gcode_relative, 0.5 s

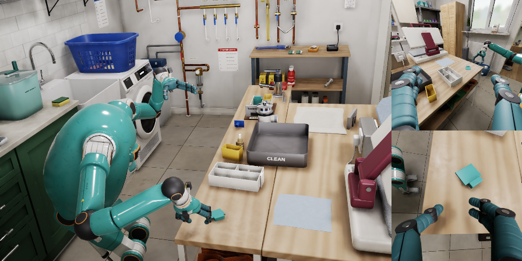R 442 -428 50, 25 46 -86, 97 -17 19, 48, tips 0 -34 145, 12 31 146, -12 31 146. L 374 183 311, 46 -87 -19, -88 -47 -3, 126, tips 0 75 145, 12 -74 147, -12 -74 147. Base. Camera 526 -1556 899, -5 91 -41, 100 2 -8

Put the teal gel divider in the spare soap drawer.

T1 G91 G1 X56.2 Y21.2 Z17.9 A-9.8 B8.3 C10.6 S50.9
T1 M100 (thumb) 0.0 -2.0 0.4
T1 M100 (index) 0.0 2.5 0.3
T1 M100 (middle) 0.0 2.5 0.3
